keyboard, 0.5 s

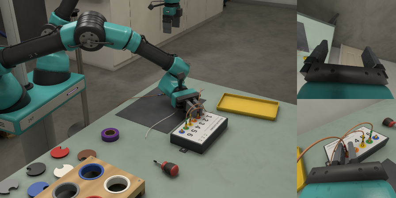R 159 622 1074, 44 12 -89, -90 0 -44, 13. L 100 482 1624, 0 100 0, 43 0 90, 94. Camera 684, -1 47 88, 100 2 0

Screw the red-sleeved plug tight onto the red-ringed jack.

R> r1 s2 q38 L> w1
